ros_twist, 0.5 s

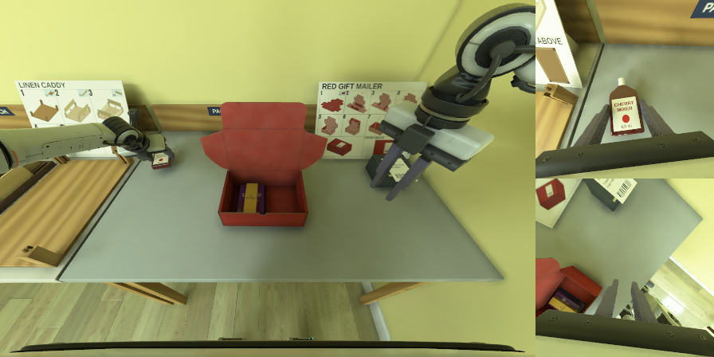R 395 -256 223, -1 0 -100, -86 -50 1, 30. L 696 427 51, 56 16 -82, 27 -96 0, 68. Base. Head 0 48. Camera 149 0 528, 67 0 -74, 0 -100 0

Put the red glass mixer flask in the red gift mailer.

right_twist: {linear: {x: 0.000, y: 0.000, z: 0.000}, angular: {x: 0.00, y: 0.00, z: 0.00}}
right_gripper: {position: 0.030}
left_twist: {linear: {x: -0.180, y: -0.152, z: 0.064}, angular: {x: 0.00, y: 0.00, z: -0.13}}
left_gripper: {position: 0.062}
cmd_vel: {linear: {x: 0.000, y: 0.000}, angular: {z: 0.000}}
head: {pan: 0.00, tilt: 0.00}
